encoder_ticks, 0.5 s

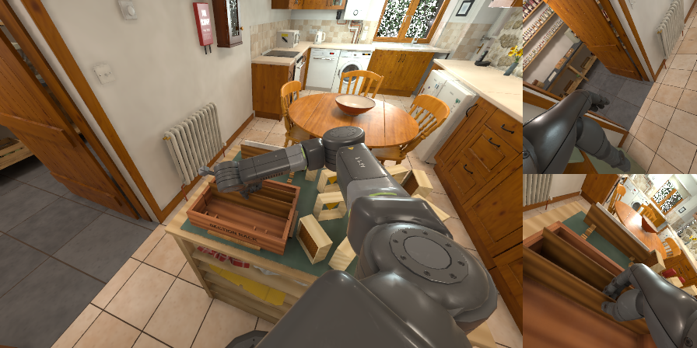R joints 79 51 -97 110 45 -101 122, 453 -317 97, 0 -6 -100, 46 -88 6, 2, tips 14 38 125, 24 54 127, 6 56 125, -9 40 61, -20 39 56. L joints -15 128 37 75 118 -76 9, 459 429 531, 0 0 -100, -100 0 0, 96, tips 15 12 123, 21 -106 124, 4 -106 125, -13 -107 122, -28 -104 102. Torso joints 368. Base. Head -40 41. Camera 58 -53 618, 57 -48 -66, -64 -77 0
2947,2630,946,3297,2558,894,3441,2,14,38,125,24,54,127,6,56,125,-9,40,61,-20,39,56,1881,3502,2465,2907,3390,1178,2155,96,15,12,123,21,-106,124,4,-106,125,-13,-107,122,-28,-104,102,368,0,0,2048,1596,2518

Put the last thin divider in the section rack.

3058,2677,1010,3299,2644,839,3315,20,15,29,124,24,64,125,6,64,125,-9,40,63,-20,39,58,1881,3505,2466,2903,3392,1175,2153,96,15,12,123,21,-106,124,4,-106,125,-13,-107,122,-28,-104,102,366,0,0,2048,1596,2518
